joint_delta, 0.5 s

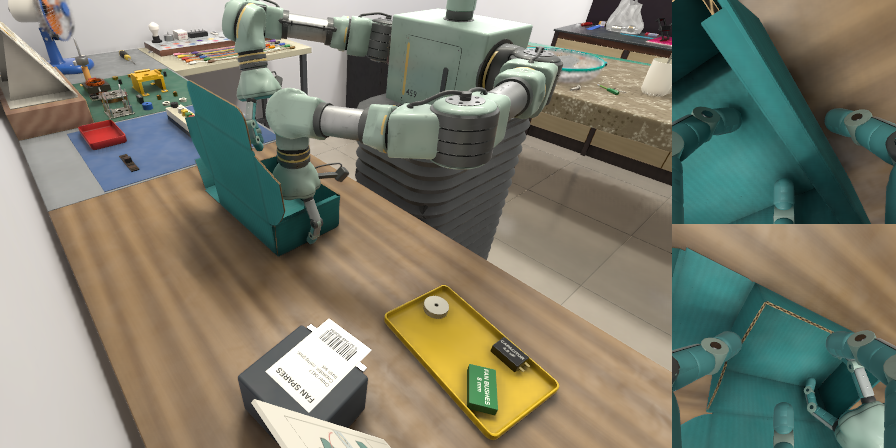R joints 100 40 -87 107 -104 96 125, 480 -117 132, 3 30 -95, -5 95 30, 74, tips 0 -45 146, 39 22 146, -39 22 147. L joints 92 20 -96 88 -120 103 128, 532 68 22, 0 0 -100, -4 100 0, 73, tips 0 44 146, 39 -22 146, -39 -22 147. Torso joints 245. Base. Camera 874 622 512, -50 -63 -60, -79 62 1

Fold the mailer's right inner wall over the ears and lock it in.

R479590481315561529206499t500500500i501501500m500499500 L480498495494490484505501t500500500i500500501m500500500 B500500500
